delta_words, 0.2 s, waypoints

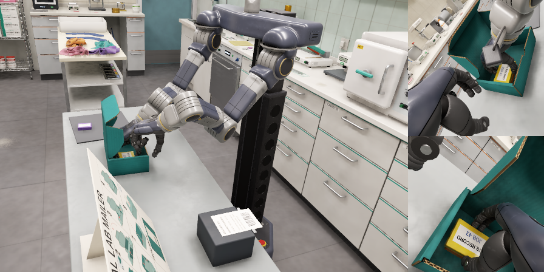R -235 626 1024, -5 100 -2, -94 -5 -33, 50, tips 15 12 124, 23 78 125, 7 78 125, -10 42 56, -22 41 51. L -145 523 905, -15 99 7, 89 17 -43, 44, tips 15 -18 124, 24 -76 125, 6 -77 125, -10 -41 66, -22 -39 60. Base. Camera 1519, 3 46 89, 100 -7 0

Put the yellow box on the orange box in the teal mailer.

R down 1 close 14t500501500i500500500m500500500r500499500l500500500 L right 0 tipaway 0 open 1t500501500i500500500m500500500l500500500 B500500500
